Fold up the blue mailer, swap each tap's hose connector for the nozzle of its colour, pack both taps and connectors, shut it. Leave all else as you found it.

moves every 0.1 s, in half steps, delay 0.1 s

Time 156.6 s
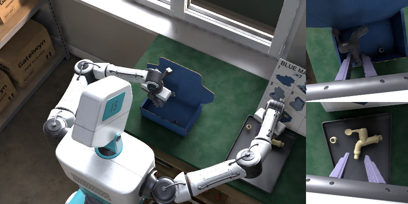C558 R608934469500600500570500429049e574852404 L492924512505598517582506444028e415867516

L500544500
L500572500
L500574500
L500564500
L500554500
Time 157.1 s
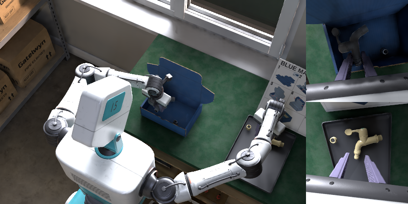C558 R608934469500600500570500429049e574852404 L492939512505598517583506444028e415875515

L500546500
L500534500
L500524500500500500513
hold
hold
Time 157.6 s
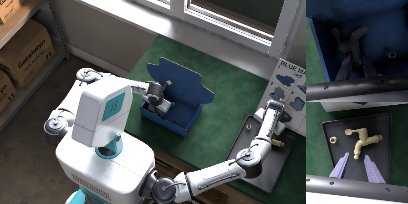C558 R608934469500600500570500429049e574852404 L492949512505598517582506444028e415879514

L500500500
hold
hold
L500488500
L500452500
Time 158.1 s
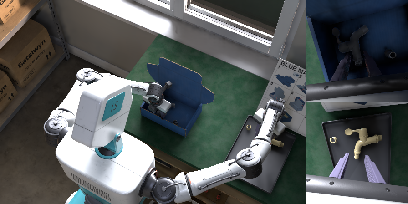C558 R608934469500600500570500429049e574852404 L492949512505598517582506444041e415879514

L500422500
L500416500e503454508
L500422500e506454505
L500428500
L500440500
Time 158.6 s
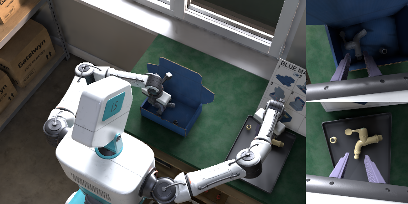C558 R608934469500600500570500429049e574852404 L492931512505598517583505444041e415870516

L500468500
hold
hold
R503530500500498500490
R506560501500498500488
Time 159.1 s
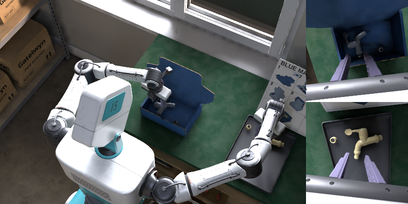C558 R608934469500600500570500429049e574852404 L492923512505598517582506444041e416866516

R504564502500498500500
R501550502e498520511
R500534500e497508507
R500522500
R502512499
